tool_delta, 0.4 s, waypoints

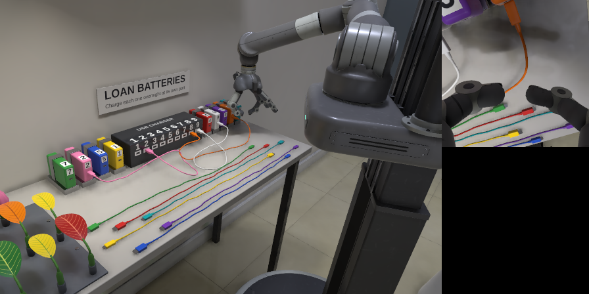R 144 511 1311, 6 100 -1, 90 -5 43, 23, tips 0 -24 158, 30 124 157, 0 22 160, -30 124 157. Base. Camera 608, 4 46 89, 100 -8 0

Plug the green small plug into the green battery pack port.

R453484500500499545499t500500500i500500500m500500500r500500500 B500500500
